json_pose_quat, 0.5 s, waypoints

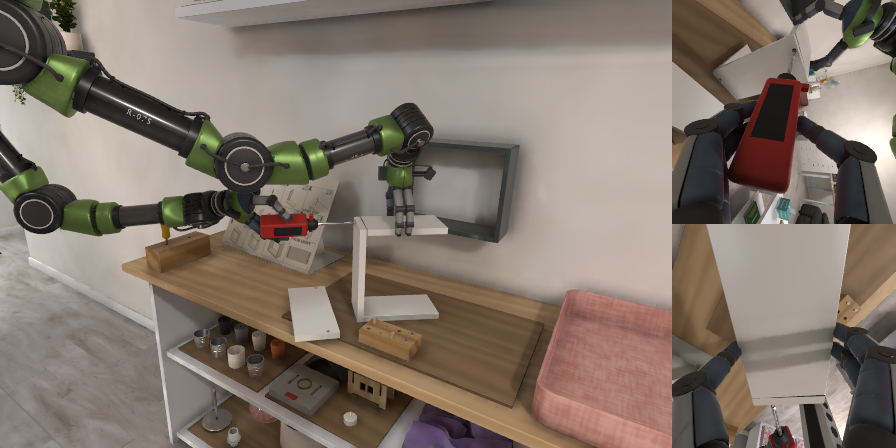R 661 -594 1022, 1 -2 -100, -74 -67 0, 93, tips 0 -54 145, 12 57 147, -12 56 147. L 499 -392 1020, 38 -87 -32, -26 -43 86, 35, tips 0 19 141, 12 -33 148, -12 -32 148. Base. Camera -199 -1005 1314, 79 53 -30, 56 -83 1
{"right": {"position": [0.661, -0.594, 1.022], "rotation": [0.005, 0.915, -0.404, 0.009], "gripper": 0.093, "thumb": [0.000, -0.054, 0.145], "index": [0.012, 0.057, 0.147], "middle": [-0.012, 0.056, 0.147]}, "left": {"position": [0.499, -0.392, 1.020], "rotation": [0.533, 0.813, -0.005, 0.235], "gripper": 0.035, "thumb": [0.000, 0.019, 0.141], "index": [0.012, -0.033, 0.148], "middle": [-0.012, -0.032, 0.148]}, "base": [0.000, 0.000, 0.000]}

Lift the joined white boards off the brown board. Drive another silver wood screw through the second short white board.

{"right": {"position": [0.658, -0.590, 1.022], "rotation": [0.006, 0.918, -0.397, 0.003], "gripper": 0.078, "thumb": [0.000, -0.012, 0.139], "index": [0.012, 0.020, 0.144], "middle": [-0.012, 0.021, 0.144]}, "left": {"position": [0.505, -0.394, 1.022], "rotation": [0.534, 0.810, -0.013, 0.241], "gripper": 0.020, "thumb": [0.000, -0.008, 0.128], "index": [0.012, 0.003, 0.135], "middle": [-0.012, 0.003, 0.135]}, "base": [0.000, 0.000, -0.001]}
